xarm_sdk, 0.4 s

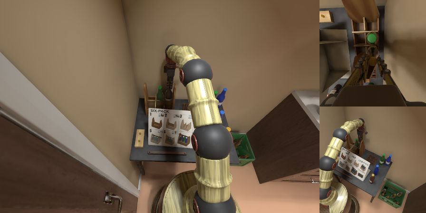R 798 -33 1023, 0 0 -100, 98 -20 0, 29. Base. Camera 57 178 1764, 59 -11 -80, -18 -98 0
arm.set_servo_cartesian([797.5, -33.3, 1022.8, -179.8, 0.0, 78.4])
arm.set_gripper_position(184)
base.move(0.0, 0.0, 0.0)

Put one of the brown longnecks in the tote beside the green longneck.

arm.set_servo_cartesian([796.4, -33.5, 998.0, -179.7, 0.0, 78.4])
arm.set_gripper_position(295)
base.move(-0.1, 0.0, 0.0)
